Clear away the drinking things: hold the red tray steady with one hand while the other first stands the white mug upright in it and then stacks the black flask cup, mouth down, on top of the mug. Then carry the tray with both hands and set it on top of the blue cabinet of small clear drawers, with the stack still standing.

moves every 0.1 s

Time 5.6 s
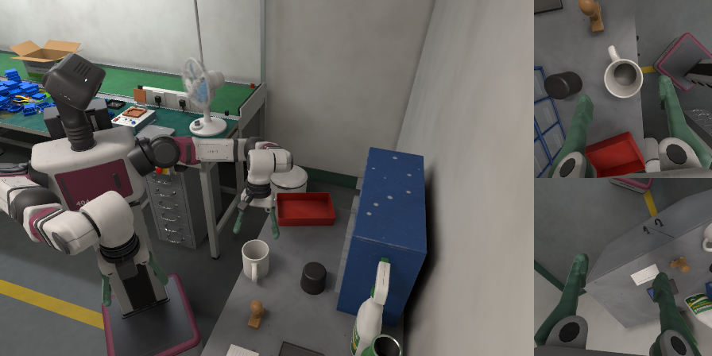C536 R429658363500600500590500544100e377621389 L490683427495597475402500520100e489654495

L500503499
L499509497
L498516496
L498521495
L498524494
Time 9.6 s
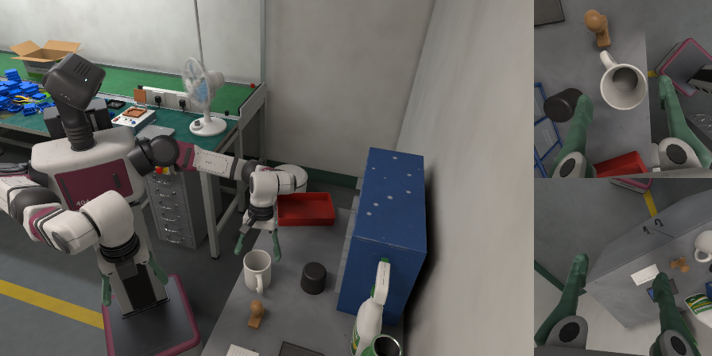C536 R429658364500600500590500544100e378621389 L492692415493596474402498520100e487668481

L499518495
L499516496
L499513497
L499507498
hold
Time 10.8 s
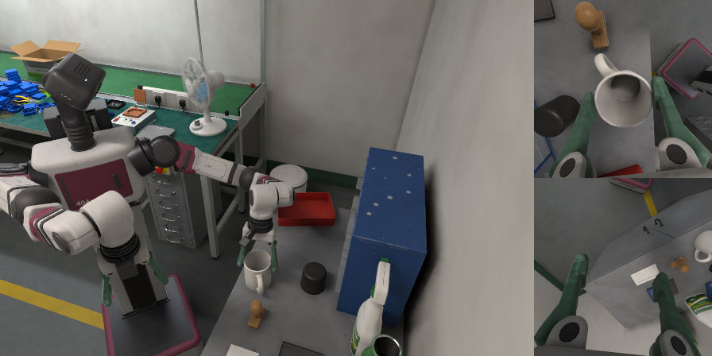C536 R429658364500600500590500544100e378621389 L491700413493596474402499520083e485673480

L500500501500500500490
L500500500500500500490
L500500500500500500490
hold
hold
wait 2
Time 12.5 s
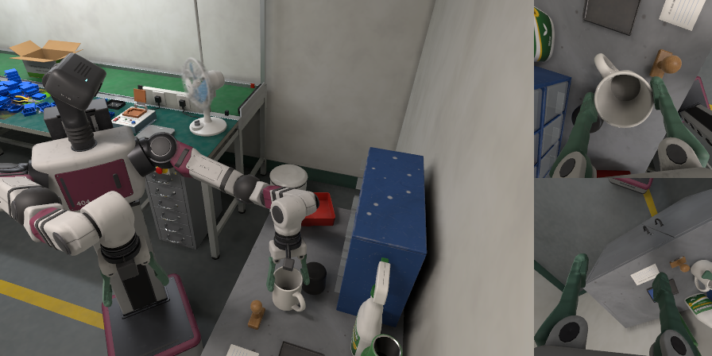C536 R429658363500600500590500544100e378621389 L513695392504597475403497475082e484664456

L521500480499487499500
L514499486500491499500
L507498493500495498500
L502498498
hold
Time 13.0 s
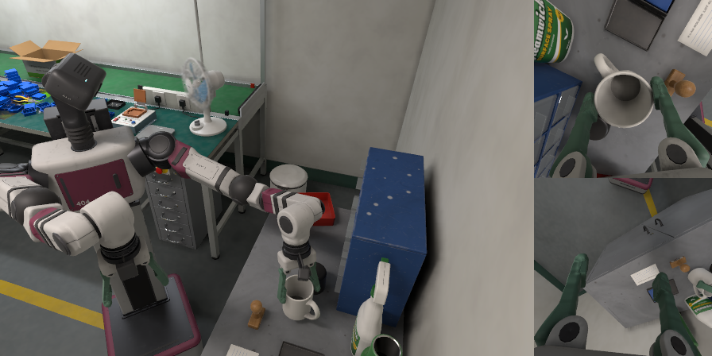C536 R429658363500600500590500544100e378621389 L519695387508597475407499464082e482658448

hold
hold
hold
L499504500
L499509500
L499511501
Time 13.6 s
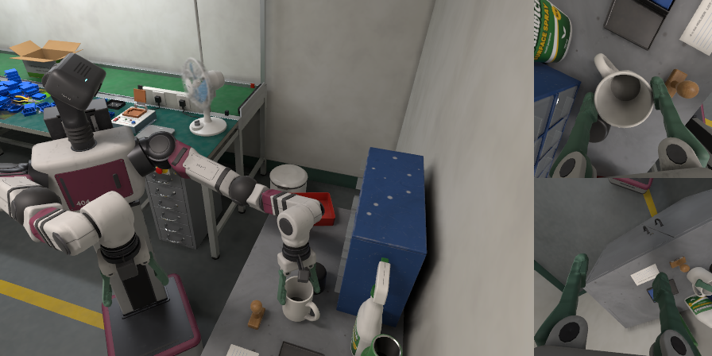C536 R429658363500600500590500544100e378621389 L519697387508597475407499464082e482659448

L500510501
L499506500
L499501500500500500518
L499500500
hold
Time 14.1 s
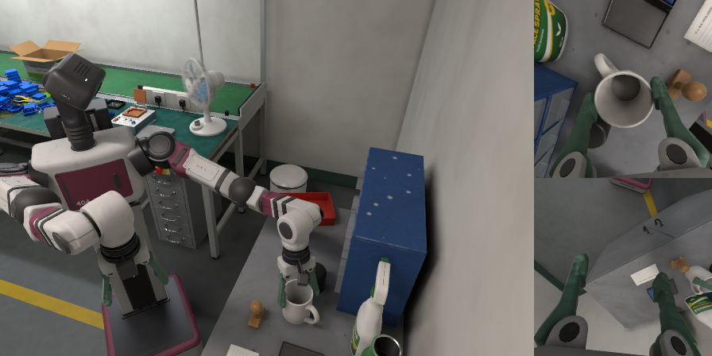C536 R429658364500600500590500544100e378621389 L519700387508597475407499464082e481661449

hold
hold
hold
hold
hold
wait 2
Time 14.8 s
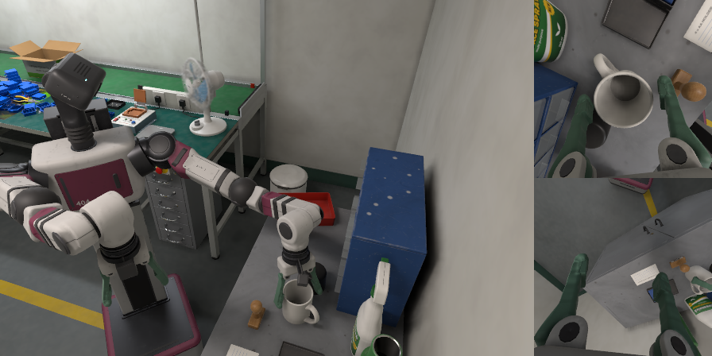C536 R429658364500600500590500544100e378621389 L519700387508597475407499464100e481661449

L499491501
L499481504500499500460
L500471510499497500460
L502468517499495499460
L506481527498490497460
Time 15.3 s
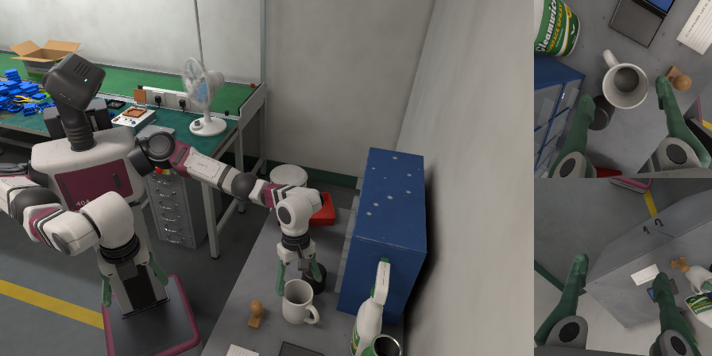C536 R429658363500600500590500544100e378621389 L519689391510596475409499460091e484658452

L510498535498485496460
L512506538498483496460
L512508539497483496460
L511508539498483496500
L511507539499483496500
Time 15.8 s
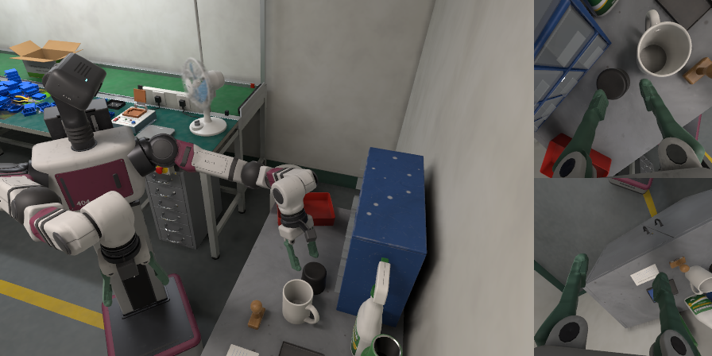C536 R429658364500600500590500544100e378621389 L525691412527593476426504433047e488663475

L511506538499483495500
L511506538499483495500
L511507539499483495500
L511507539500483495500
L511506538500483495500
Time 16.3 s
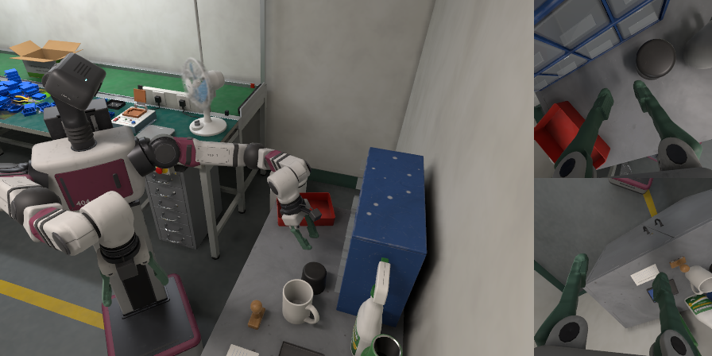C536 R429658364500600500590500544100e378621389 L532694433542589485452508413034e488658495

L511506538500483495500
L511506538501483496500
L510506538501483496500
L510506539501483495500
L510506539502483495500
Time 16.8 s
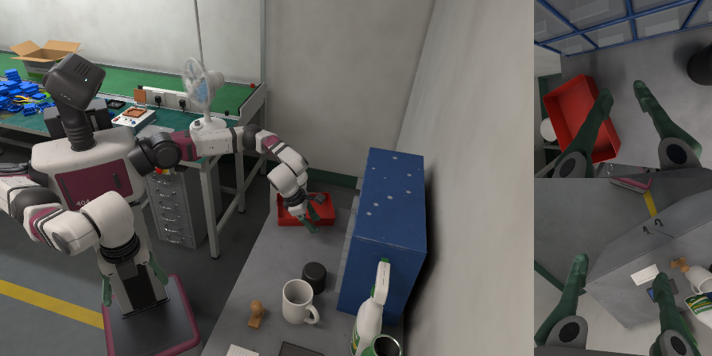C536 R429658364500600500590500544100e377621389 L538698454553585502484512402034e486648508

L510506538502483495500
L510506536502484496500
L508504530502487497500
L505503522502490497500
L502502511
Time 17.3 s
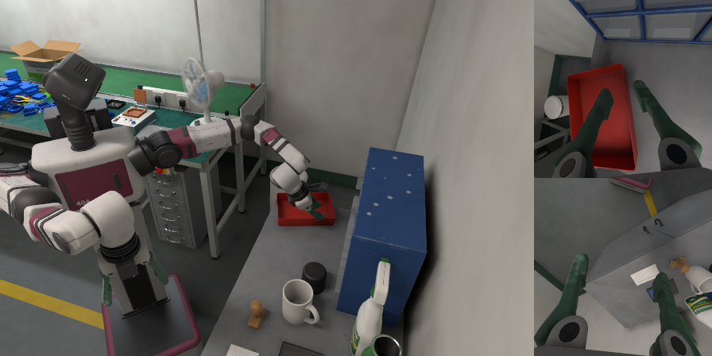C536 R429658364500600500590500544100e378621389 L543701471556580519511515402034e484643512

hold
L500499500
hold
L500501500
L500507499
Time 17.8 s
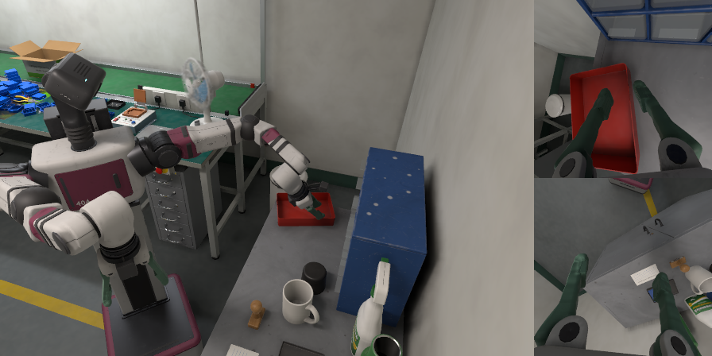C536 R429658364500600500590500544100e378621389 L543701472557580520512516402034e484643512

L499514499
L500519500
L500521500
L500519500
L500514500
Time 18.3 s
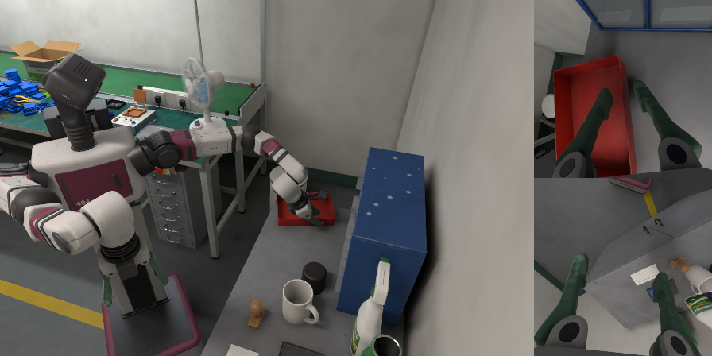C536 R429658364500600500590500544100e378621389 L543711472556580520512516402034e484653512

L499507500
L499502499
hold
L500500500500499500466
hold
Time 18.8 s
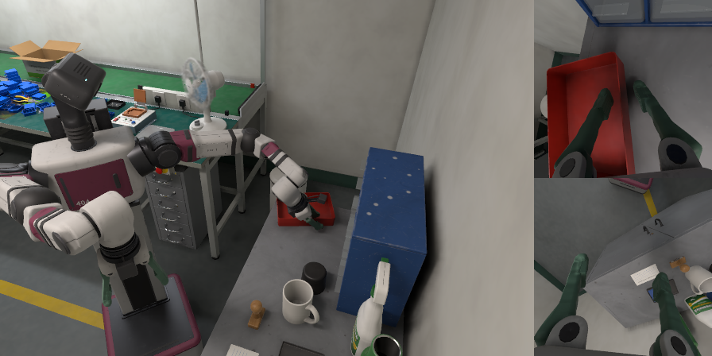C536 R429658364500600500590500544100e378621389 L543713472556580520513516402034e484655512

L500500500500500500500
hold
hold
hold
hold
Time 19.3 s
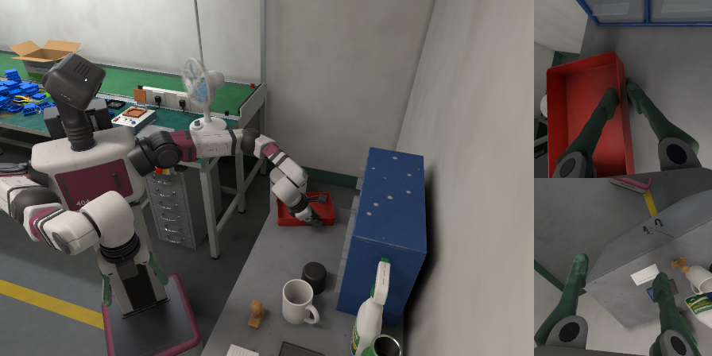C536 R429658364500600500590500544100e378621389 L543713472556580520513516402011e484655512

hold
hold
hold
hold
hold
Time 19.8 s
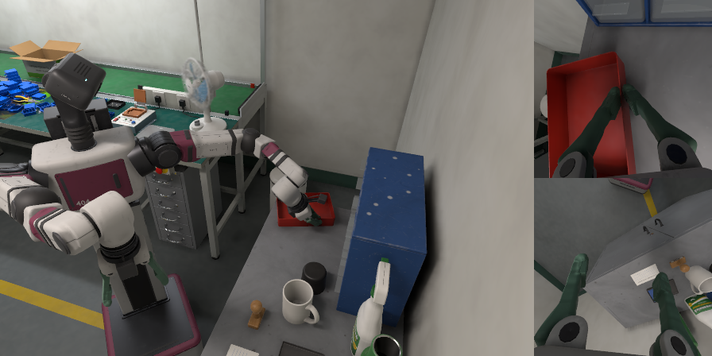C536 R429658364500600500590500544100e378621389 L543713472556580520512516402002e484655512

R501503499501502499468 L494499493500503500500
R502507499502504498500 L487498485499506500500
R503510498503507496500 L480498478499509499500
R505513496504509495500 L475499472499512500500
R506516496505511495500 L473499470499513500500
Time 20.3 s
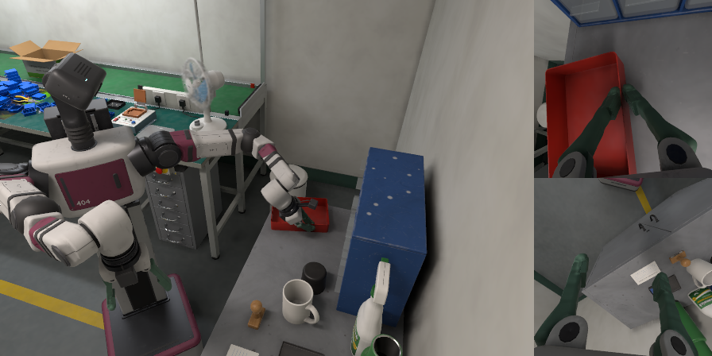C536 R431662363505600504594494535098e377626386 L535713463559580511499514401002e484656512

R507518497506512494500 L474499470500513500500
R507518498506513493500 L476500472500514501500
R505518497506514494500 L477500474500514501500
R504518497507513495500 L477500477500514500500
R504517498508513495500 L478500479500514500500
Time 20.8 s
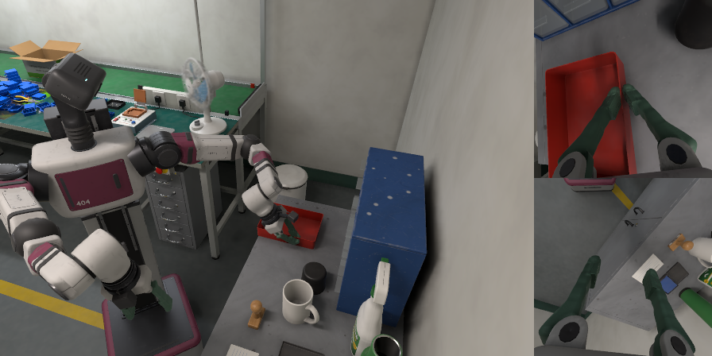C536 R434672361518598513598481509068e374638382 L521713448560580495473514405002e483661510

R503516498508513495500 L479500480500514501500
R502515498508513495500 L481499482500514500500
R501515498508513495500 L481499483500514500500
R500515498508513495500 L481500485500514500500
R499514499508513496500 L481500486500514500500
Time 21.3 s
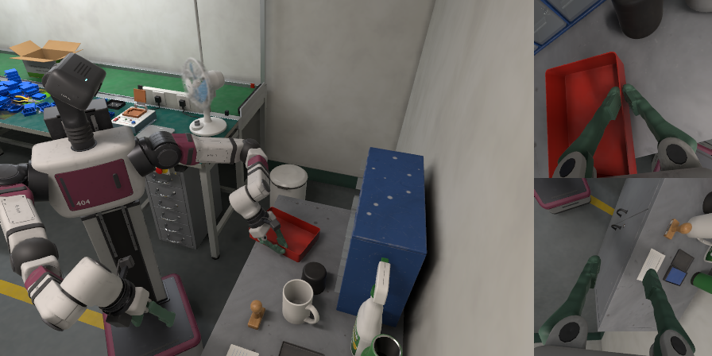C536 R435681360531593521594473481068e370650378 L511713438556580479449514415002e483665509

R498513499509513497500 L481500487500513500500
R498513499509512497500 L481500489500513501500
R497513499509512497500 L481499489500514501500
R496513499510513497500 L481499490500514500500
R496512499510513497500 L481500491500514500500
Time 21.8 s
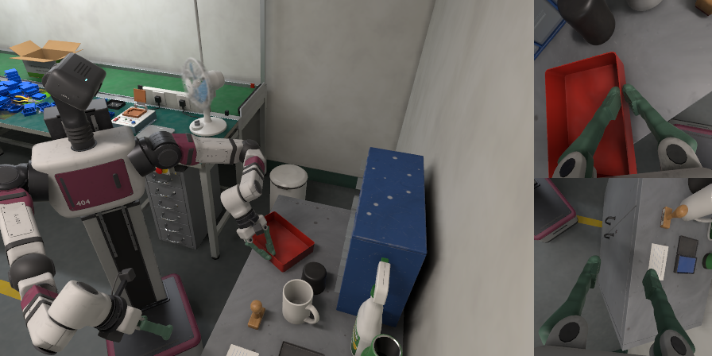C536 R434688360543586528584473454068e365661377 L500713432549580465429514431002e482666510

R495511499510512497500 L480500492501514500500
R494511499510512497500 L480500493500514500500
R494511499510512498500 L480499493500514500500
R493511499510511498500 L480499494500514500500
R492510498511511498500 L479500494500514500500
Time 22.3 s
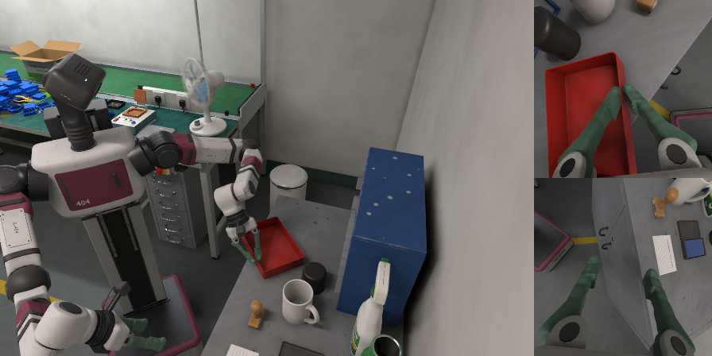C536 R431694359554578533570481431068e359672377 L489713428538580453413514453002e482666511

R492509499511512498500 L479500495500514500500
R492509499511512498500 L478500495500514500500
R492509499511511498500 L478500495500514500500
R491509500511511498500 L478500495500514501500
R491509500512511499500 L478500496501513500500
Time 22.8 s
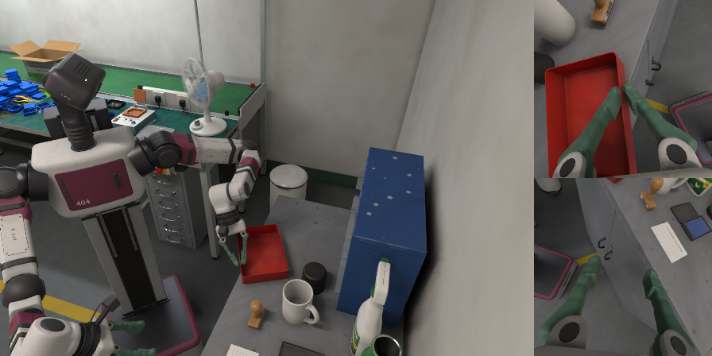C536 R426699358564568535552495415068e351682378 L477713425524580445403514478002e481668513

R491508500512510499500 L476500495500513500500
R491507500512510499500 L475500494500514500500
R491507500512510499500 L475500493500514500500
R492507500512510499500 L475500493500514500500
R492507501512510499500 L475500492500514500500
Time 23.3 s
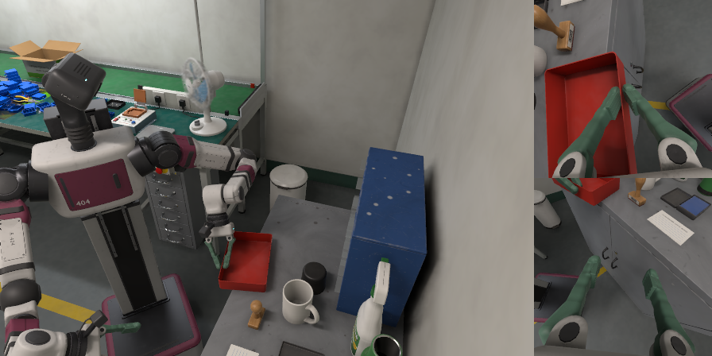C536 R422703358572559536534515407068e345689381 L463713422509580441401514504002e478677510

R492507502512510499500 L475500491500514500500
R493506502512510499500 L475500488500513500500
R493506502513510499500 L474500485501513500500
R493505502513509499500 L475500482501513500500
R493505502513509499500 L477499479500512500500
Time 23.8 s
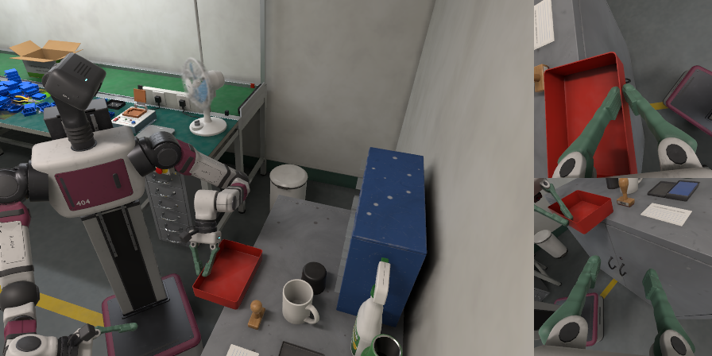C536 R418707359580550535518535408068e339696385 L451713415495580440405514527002e471694498

R494505503513509499500 L480499477500511500500
R495505504513509499500 L482499476500511500500
R496504505513508498500 L483499475500510500500
R496504505514508499500 L483500474500509500500
R496504505514508499500 L484500473500508500500
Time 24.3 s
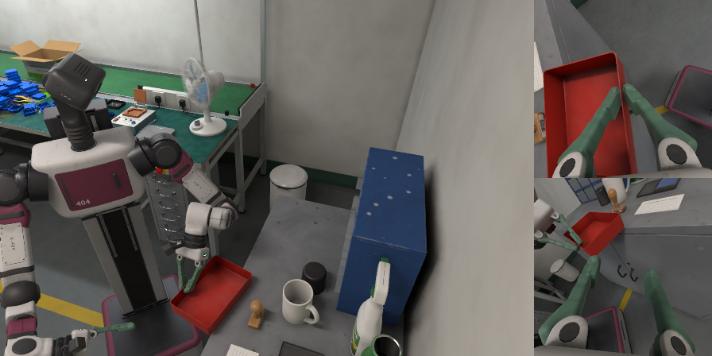C536 R415709362587538532503560420068e334702391 L439713401481580443413514548002e459706478

R496504506513508499500 L485499472500507500500
R497503507513508499500 L487499474500507500500
R497503506514508499500 L488499476499507500500
R498503507514508498500 L491499482499505500500
R498503507514507498500 L494499488500503499500
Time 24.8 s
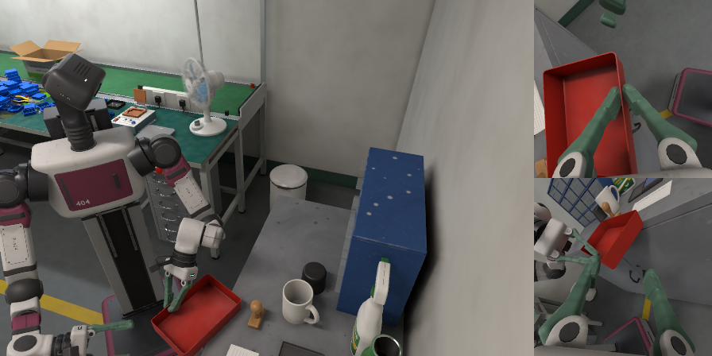C536 R413711365592529526493578438068e330708399 L432713387474580446420513559002e450708462

R497502507514507499500 L496499494
R497502507514507499500
R497502508514507498500
R497502508514507498500
R496501507515507499500
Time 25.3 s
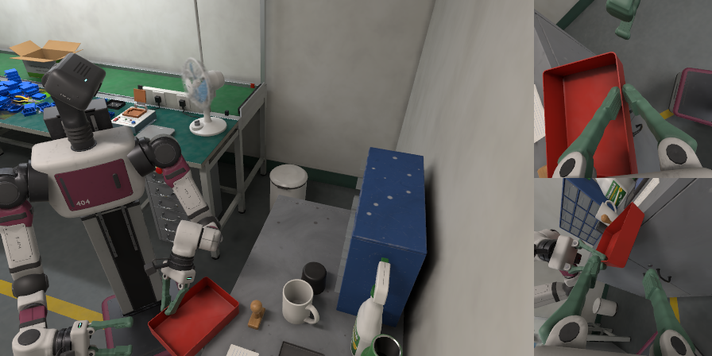C536 R412713369596520520489592463068e328713407 L431713385474580447421514560002e449708460

R495501506515506498500
R494501506514506498500
R493501506514506498500
R494501506512505498500
R495500505510504499500
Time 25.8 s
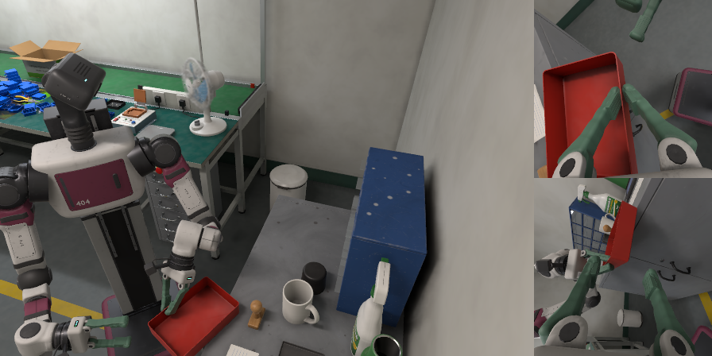C536 R409713372598512513489599490068e325716416 L431713385474580447421514560002e449708460

R496500503507503499500
R497500502505502499500
hold
hold
hold
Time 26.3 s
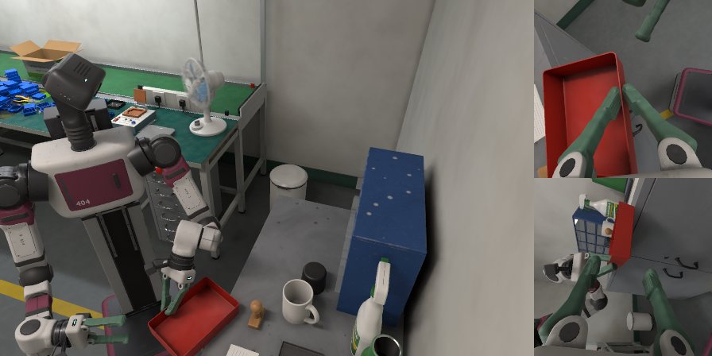C536 R407713373599510511490600499068e324717418 L431713385474580447421514560002e449708460

R508500501500499500500
R517500501500498500500
R524500502500498500500
R527500503500498500500
R526500503500498500500
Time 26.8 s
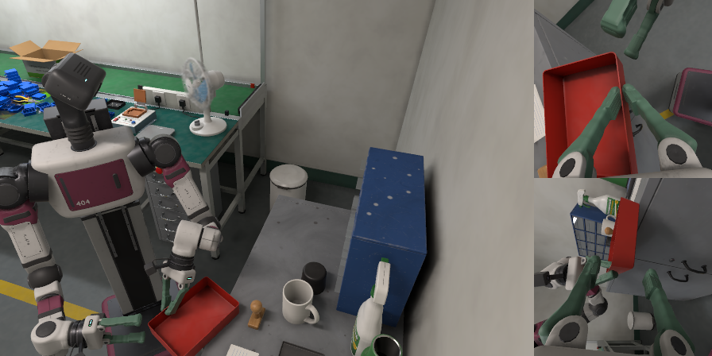C536 R419713374599509514491600499068e332716417 L431713385474580447421514560002e449708460

R523501503
R519501503
R515502502
R509501501
hold
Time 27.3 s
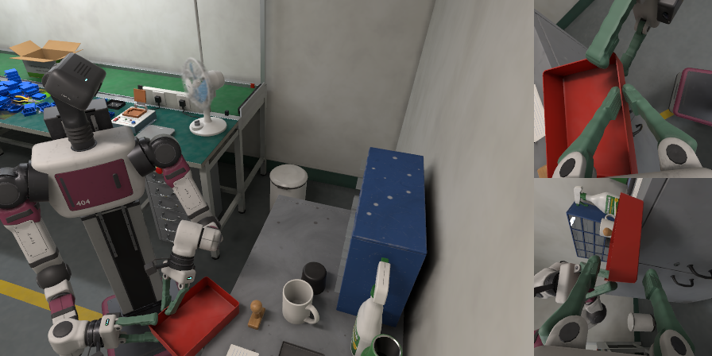C536 R427714375598509515491600499068e340714416 L431713385474580447421514560002e449708460

hold
R499500501500500500460
R500500501500500500460
R500499500500500500460
hold
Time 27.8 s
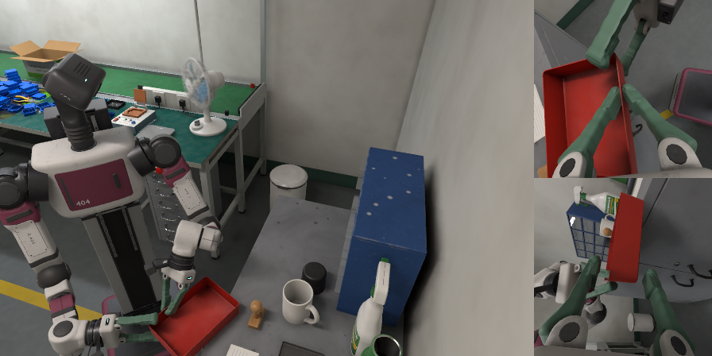C536 R427714375598509515491600499064e340714416 L431713385474580447421514560002e449708460

hold
R500500500500500500460
R500500500500500500460
R500500500500500500460
R500500501500500500463
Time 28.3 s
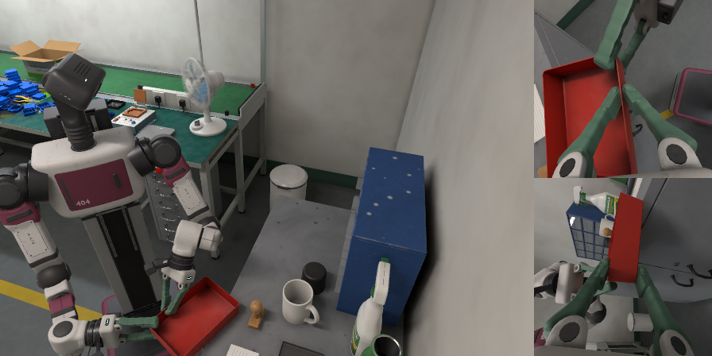C536 R427714375598510515490600499037e340714416 L431713385474580447421514560002e449708460

hold
hold
R500499500
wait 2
L500500500500501500520
hold
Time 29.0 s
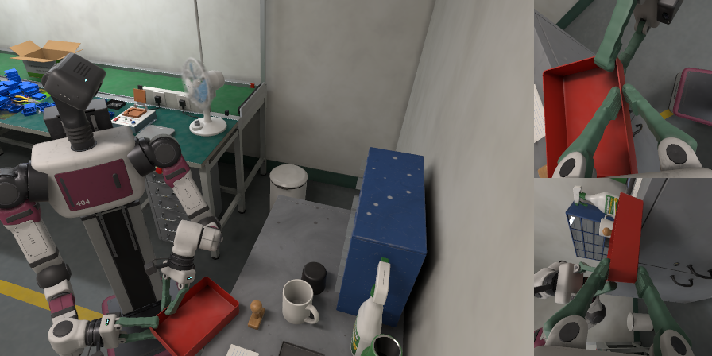C536 R427714375598510514490600498036e340714416 L431713385473580447421513560002e449708460

L500500500499500500500
hold
hold
hold
hold
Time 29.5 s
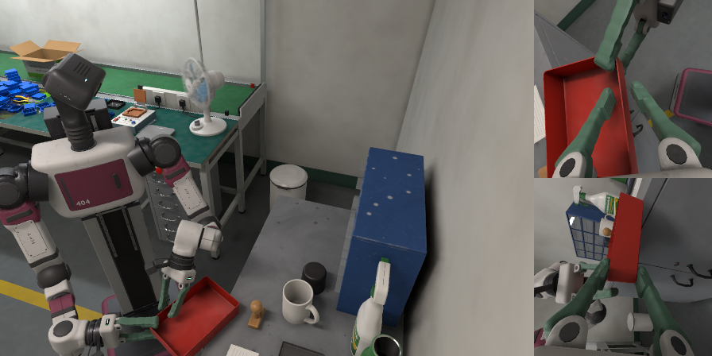C536 R427714375598510515490600499036e340714416 L431713385473580446421514560026e449708460

hold
L502496502
L505488506
L510476509500499500540
L515465511500498500540
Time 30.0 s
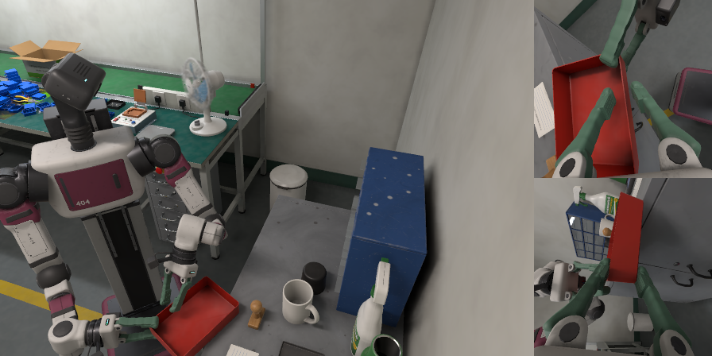C536 R427714375598510515490600499036e340714416 L433707388474580446421514560026e455705460

L520458509501496501540
L523454504501492501540
L529455501501489502540
L535459500501486502540
L541468501500484502540
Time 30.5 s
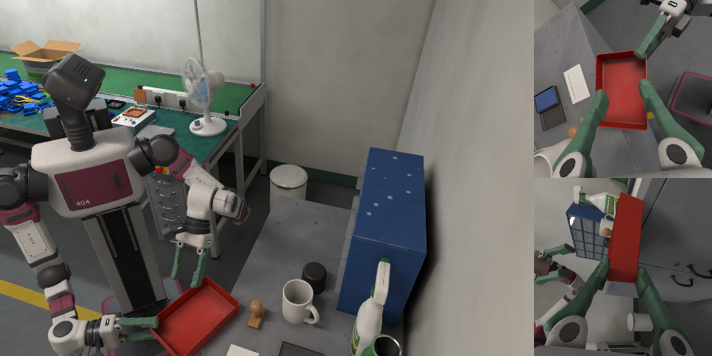C536 R427714375598510515490600499036e340714416 L448684390481580444412511546053e475683457

L546479501500482503540
L548489501500481503538
L548496501500481502500
L548499501500481502500
L548500501499481502500
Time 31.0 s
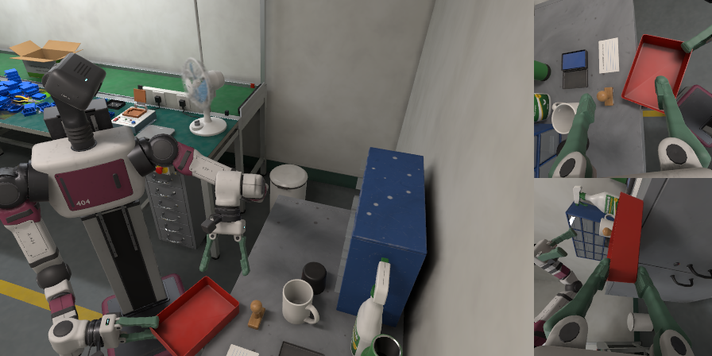C536 R427714375598510515490600499036e340714416 L474678390497580440401506513098e485671468

L548501501499481502500
L548501502499481502500
L548504502499481501500
L548508502499481501500
L545514502498482501500
